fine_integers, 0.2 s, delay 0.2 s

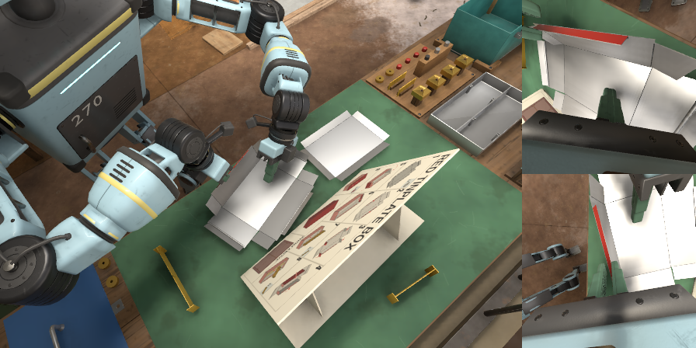R 431 6 78, 4 24 -97, 99 -11 2, 11. L 517 85 15, -6 -52 -85, 10 85 -52, 0. Base. Camera 767 -234 725, -33 39 -86, 85 51 -10
43117,645,7822,-22103,-19902,-2927,1114,51747,8490,1495,-1715,-29928,8421,0,0,0,0

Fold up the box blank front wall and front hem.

41923,1107,8003,-23337,-22463,-9195,1114,51715,8547,-194,-1657,-29942,8164,13,-13,3,-1
